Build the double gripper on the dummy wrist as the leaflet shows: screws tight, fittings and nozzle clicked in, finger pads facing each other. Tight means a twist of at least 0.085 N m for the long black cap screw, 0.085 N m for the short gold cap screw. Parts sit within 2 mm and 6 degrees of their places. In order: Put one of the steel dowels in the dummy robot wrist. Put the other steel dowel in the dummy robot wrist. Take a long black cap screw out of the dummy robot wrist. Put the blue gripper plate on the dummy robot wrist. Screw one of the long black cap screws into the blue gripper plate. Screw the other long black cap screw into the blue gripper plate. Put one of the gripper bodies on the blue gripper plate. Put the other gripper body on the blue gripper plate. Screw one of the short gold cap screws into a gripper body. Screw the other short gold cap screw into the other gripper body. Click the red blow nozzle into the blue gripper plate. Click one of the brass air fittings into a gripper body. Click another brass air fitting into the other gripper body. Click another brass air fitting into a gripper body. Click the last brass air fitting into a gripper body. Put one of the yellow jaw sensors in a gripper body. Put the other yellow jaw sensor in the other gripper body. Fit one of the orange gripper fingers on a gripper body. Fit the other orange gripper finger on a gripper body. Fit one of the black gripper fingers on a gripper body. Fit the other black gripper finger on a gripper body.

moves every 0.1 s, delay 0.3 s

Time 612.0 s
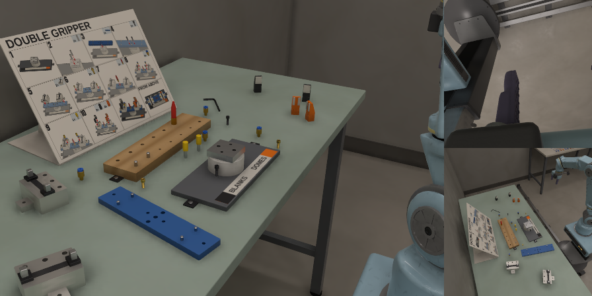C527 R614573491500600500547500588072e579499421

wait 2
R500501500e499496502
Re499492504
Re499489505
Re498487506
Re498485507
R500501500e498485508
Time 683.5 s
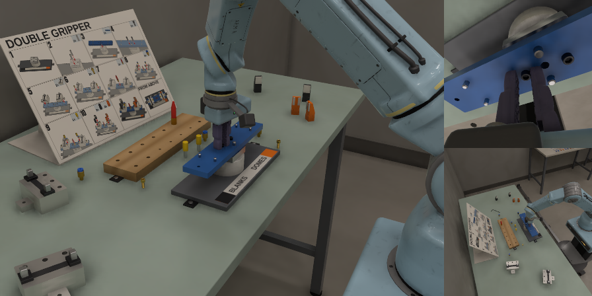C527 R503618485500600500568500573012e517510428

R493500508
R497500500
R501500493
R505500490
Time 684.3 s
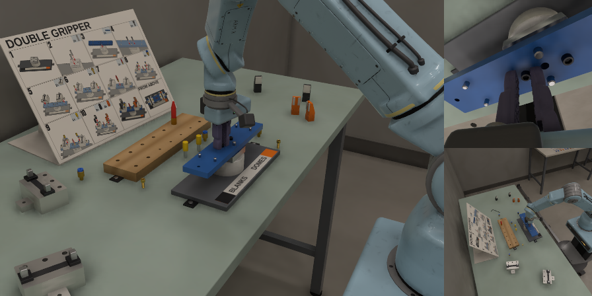C527 R503618484500600500568500573012e518510427

R493500508
R497500501
R501500493
R505500490
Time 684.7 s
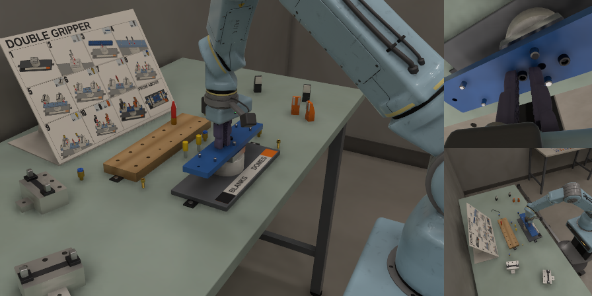C527 R502618486500600500568500574011e517511429

R507500493
R504500501
R500500508
R495500510
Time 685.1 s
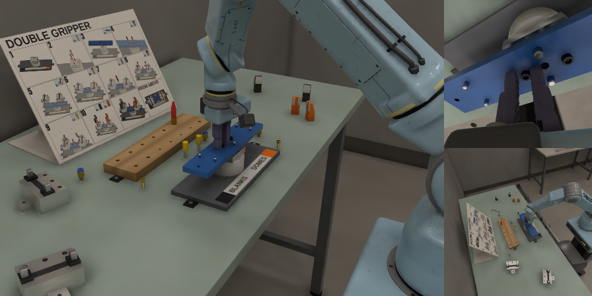C527 R503618484500600500568500573012e518510428

R493500509
R496500501
R501500493
R505500490
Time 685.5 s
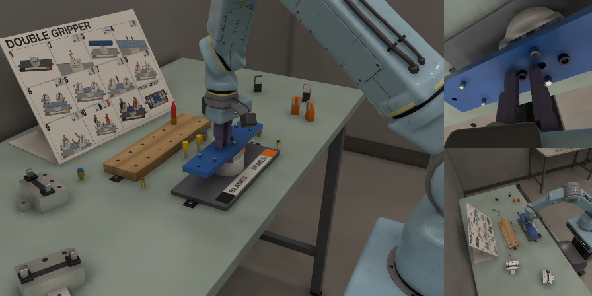C527 R502618486500600500568500573011e517511429

R508500493
R504499501
R499500508
R494501510
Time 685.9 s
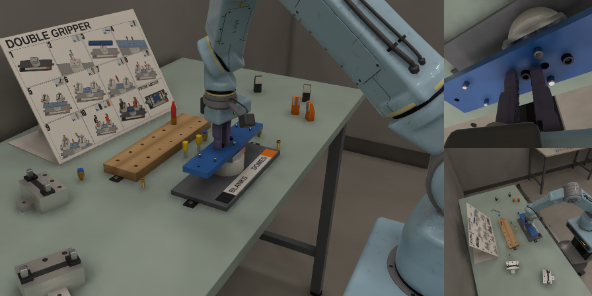C527 R503618485500600500568500573012e518510428

R493500508
R496500501
R501500493e498498493
R505500490
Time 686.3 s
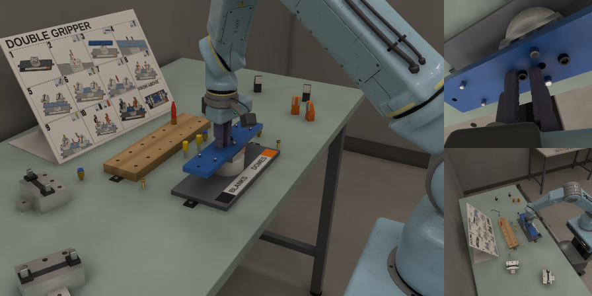C527 R502617486500600500568500573011e517511429

R508500493
R504500501
R500500508
R497500506
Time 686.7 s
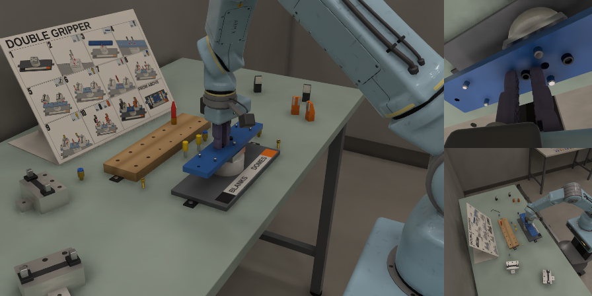C527 R503618484500600500568500573012e518510427

R497500501
R498500500
hold
hold
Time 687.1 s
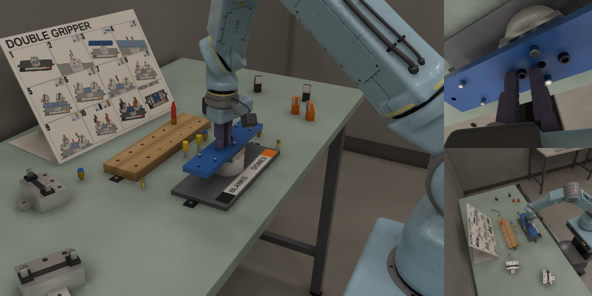C527 R503617486500600500568500573011e517511428

R499500498
R498500497
R502500495
R506500495
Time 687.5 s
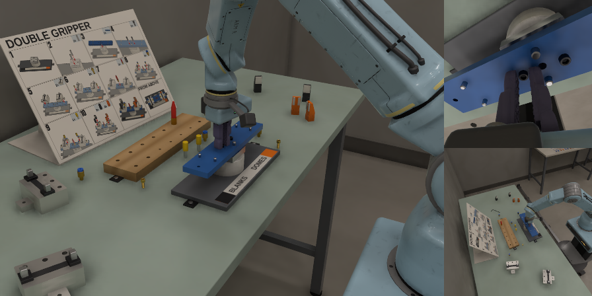C527 R502618485500600500568500573011e517511428

R504500501
R499500509
R494500510
R493500508
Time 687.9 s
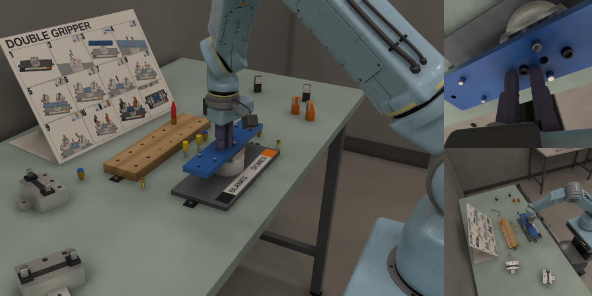C527 R504617484500600500568500573011e518510428

R497500501
R501500492
R505500489
R507500493
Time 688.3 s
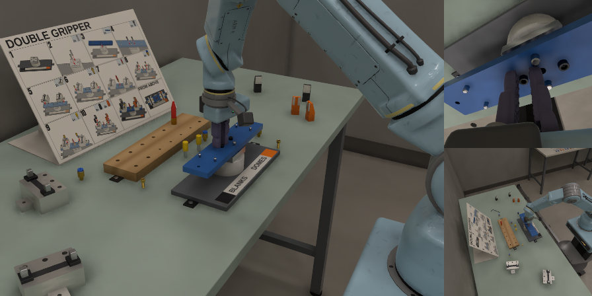C527 R501618487500600500568500573011e517511429

R504500501
R500500508
R497500506
R497500501
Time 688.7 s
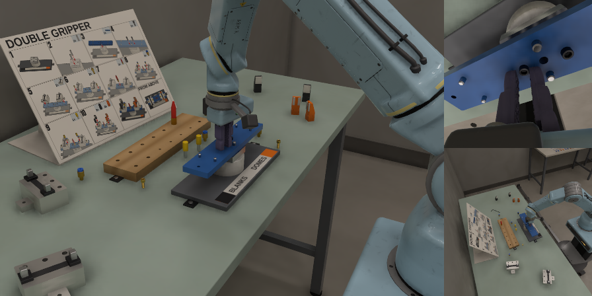C527 R503617484500600500568500573012e518510428

R499496499
R500492499500496500500
R502494502500475500500
R504500504500457500488e515494513
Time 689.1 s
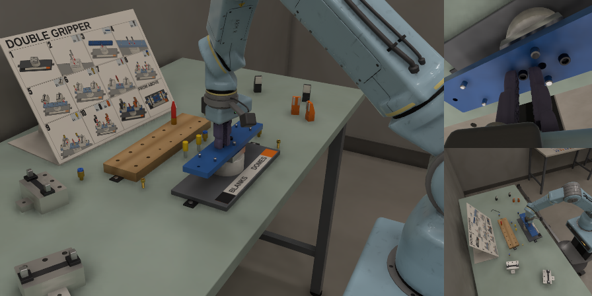C527 R502617485500600500568500573011e518510428

R503501504500468500500
R501501501500488500500
R499502499
R500505500500501500500
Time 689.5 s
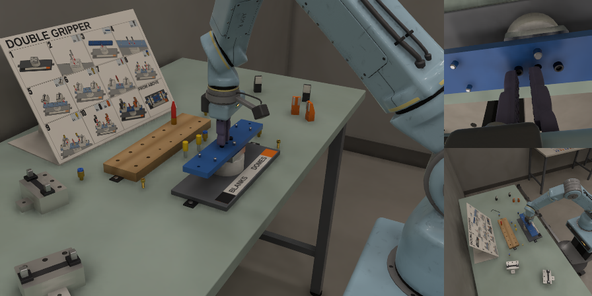C527 R504616487500600500531500595004e523508432

R500507500500505500500
R500510500500511500500
R500514500500518500500
R500517500500524500500
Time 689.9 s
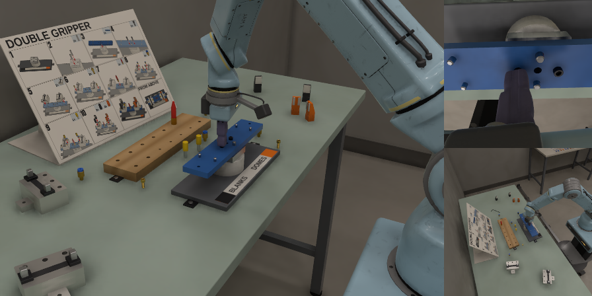C527 R503616486500600500530500595000e522508432

R500518499499527499500
R500519499499527499500
R500519499499527499500
R499519499499528499500e482517496
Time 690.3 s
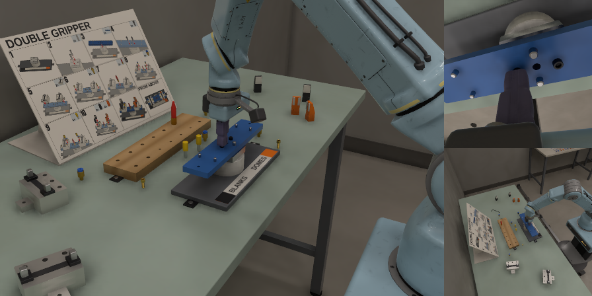C527 R504616487499600501560500580000e519509430

R499519499499528499500e482517495
R499517499499526499500e484515496
R499509498499516499500
R498500498500506500514
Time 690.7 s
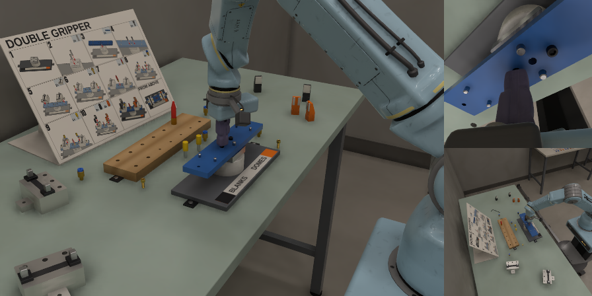C527 R504616487500600501587500550000e515512426

R496497497500502500508
R494497498
R496498499
hold
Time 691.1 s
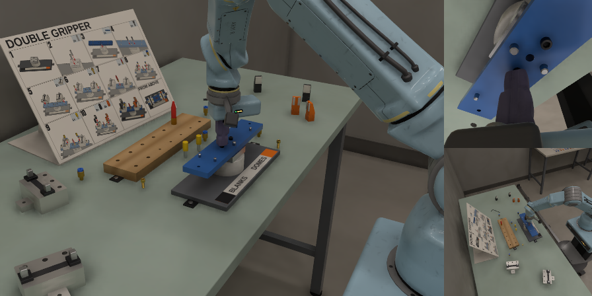C527 R503616486500600500593500537004e513513424

hold
hold
hold
hold
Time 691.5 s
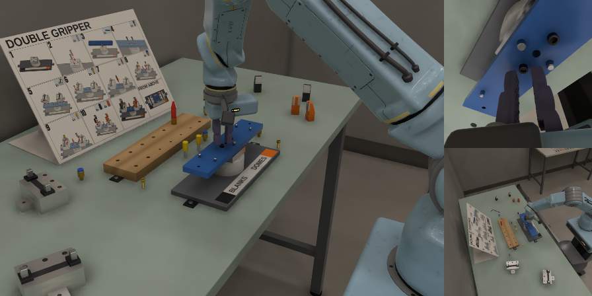C527 R502615486500600500593500536014e513513424

R499499500
R498496500
R497488498
R495482494500502500500
R486487484500508500500
R476496473500514500540
R469503465500517500540
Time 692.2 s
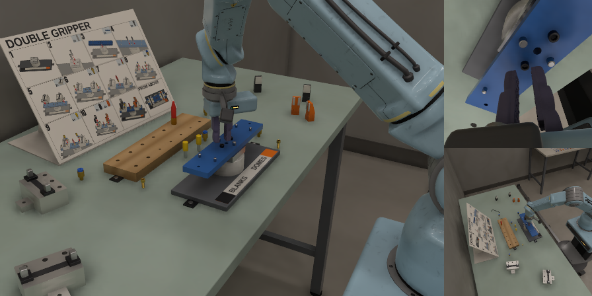C527 R501612485500600500593500536014e514510421

R467505462500518500540e481511463
R466507461500518500540e481514462
R464507460500519500534e484514462
R465506461499519500500e486515463
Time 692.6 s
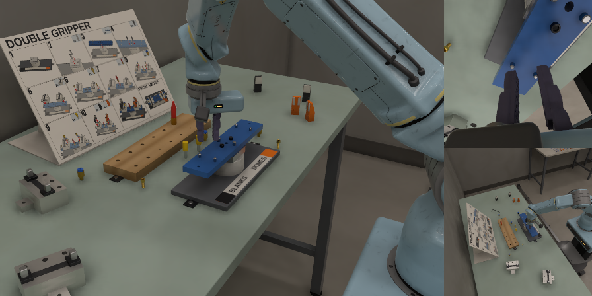C527 R490610473500600500599500515031e508512407

R466506462500519500500
R465507461500519500500
R465507460500519500500
R466506462500518501500
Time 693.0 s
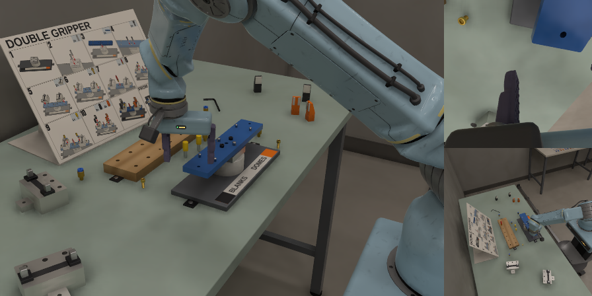C527 R475613456500600500599500486072e501519390

R465506461500518501500
R466506461500519500500e492524468
R466507461499519500500e493526470
R465507460499519500500
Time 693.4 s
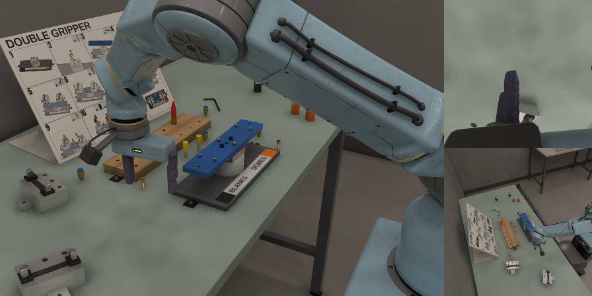C527 R462615441500600500592500462072e498525379

R466506461500519500500
R467506463500518501500
R469506465500517501500
R475505472500513500500
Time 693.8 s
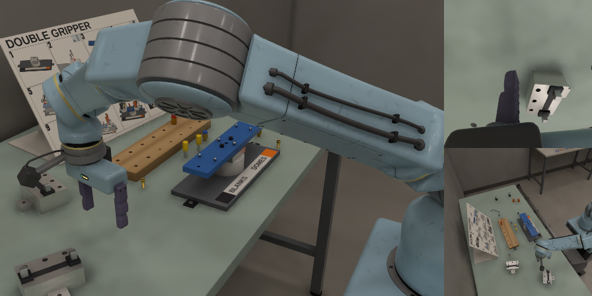C527 R444618421501600500575499434072e495539364

R482503480500509500500
R491501491500505501500
hold
hold
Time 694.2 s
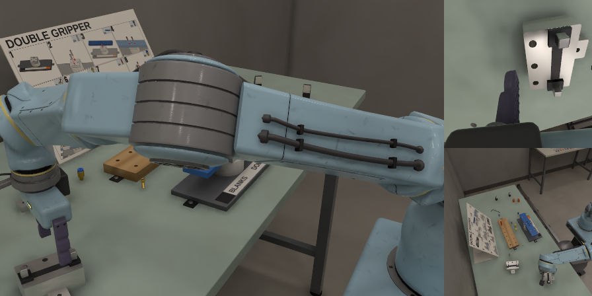C527 R432620407501600500558500418072e493547359

R500501500
hold
hold
hold
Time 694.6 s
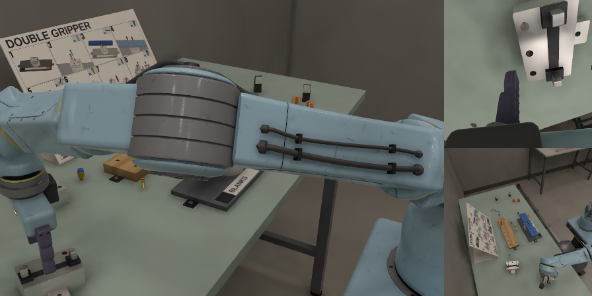C527 R431620406500600500555500417072e493547358

hold
R503508502
R506515503
R505519502e497512497
R502519500
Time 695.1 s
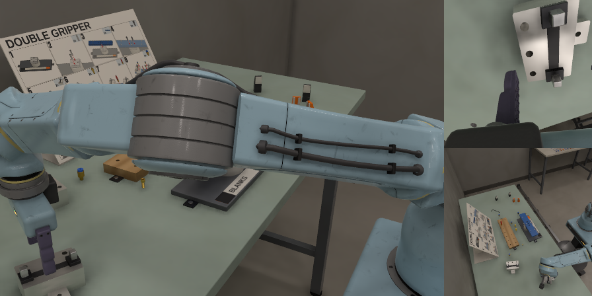C527 R431622406500600500555500417072e493548358

R501517499
R502514498
R501508498500501500500
hold
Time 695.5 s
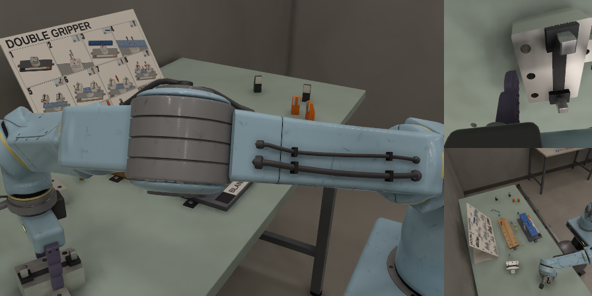C527 R432630406500600500556500417072e492553357

hold
R501500500500500500460
R501500500500500500460
R500500500500500500460
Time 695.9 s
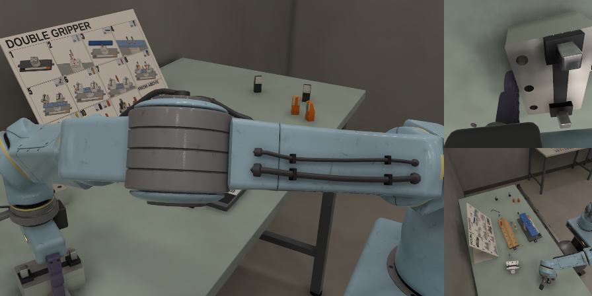C527 R433632406500600500555500416072e492554357

R500500501500500500460
R500500501500500500490
R500500500500500500490
R500500500500500500490
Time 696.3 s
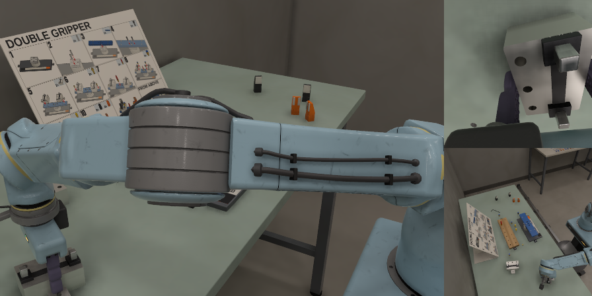C527 R433632406500600500555500416057e492554356

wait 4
R500489501
R502478503
R512474513500505500500
R523477525499511499500
R530483534499514499500e502485508
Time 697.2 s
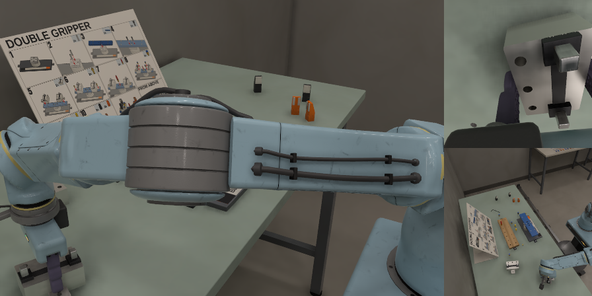C527 R433629406500600501555501416057e493551356

R533487538500515500500
R535489538500516500500
R535488539500516500500
R535488539500517500500
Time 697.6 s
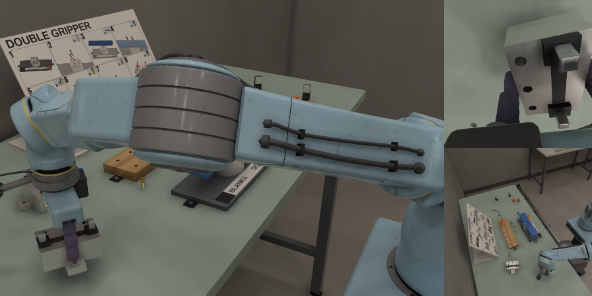C527 R444621418500600500540500408057e494544359

R535489539499516499500
R535489539499516499500e497493523
R535488539500516500500
R536488539500516500500
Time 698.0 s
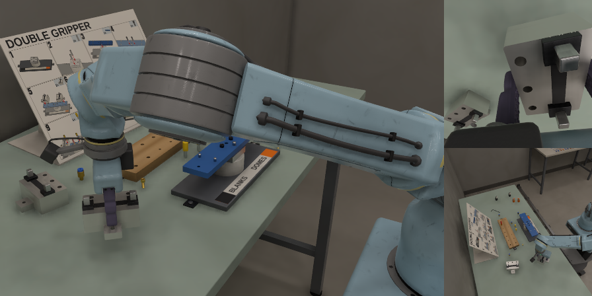C527 R459617435500600501516501401057e494538367

R536489540500516500500
R535489540500516500500
R536488539500517500500
R535488539499516500500
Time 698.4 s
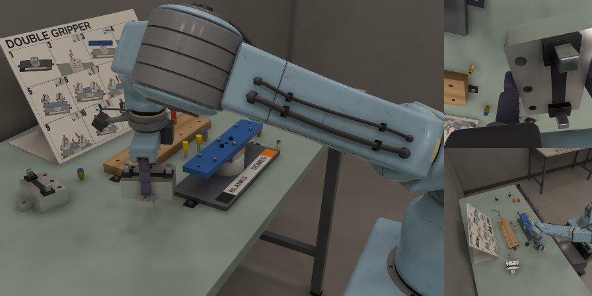C527 R475612452500600501492501400057e493535378

R534490538499515500500e500499535
R531491535500514500500e500502532
R525494527500512500500e502500527
R516505517500508500500
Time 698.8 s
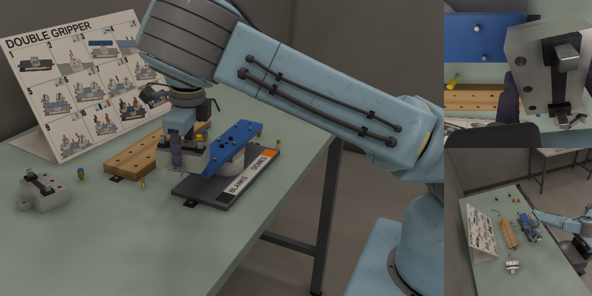C527 R490608470500600501468501405057e493534393

R508514508
R502511502
R500502500499500500500
hold
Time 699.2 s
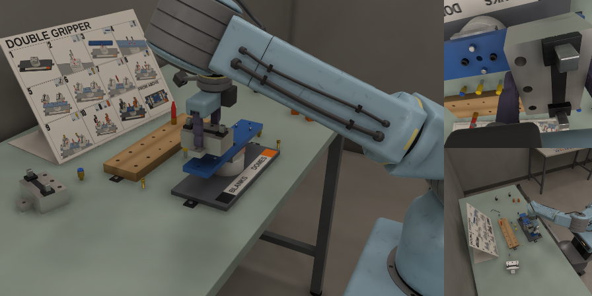C527 R500609480500600501453501412057e492536402

hold
R500498499
hold
R500498499
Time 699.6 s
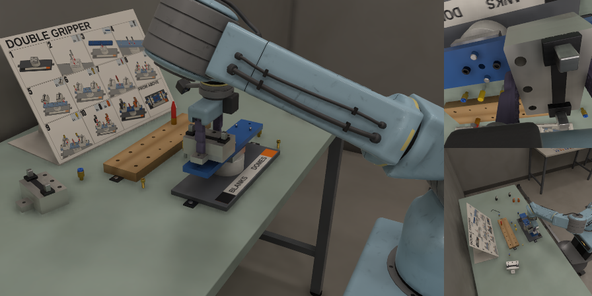C527 R500611480501600501453501412057e492537402

R500497499
hold
hold
hold
R501500500
